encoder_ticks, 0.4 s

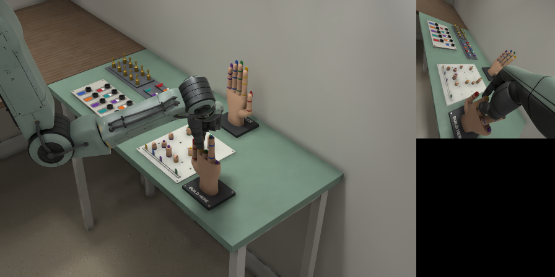R joints 13 6 104 35 -92 -60, 541 24 161, 1 2 -100, 59 81 2, 2, tips 19 41 148, 21 71 149, 8 54 76, -14 51 68. Torso joints 760. Base. Camera 74 -1067 1066, 32 73 -60, 91 -41 0
2193,2114,3228,2443,1003,1371,2,19,41,148,21,71,149,8,54,76,-14,51,68,760,0,0,2048

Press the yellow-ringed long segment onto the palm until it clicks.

2193,2115,3236,2441,992,1377,0,22,64,140,25,49,141,8,53,77,-14,51,67,760,0,0,2048
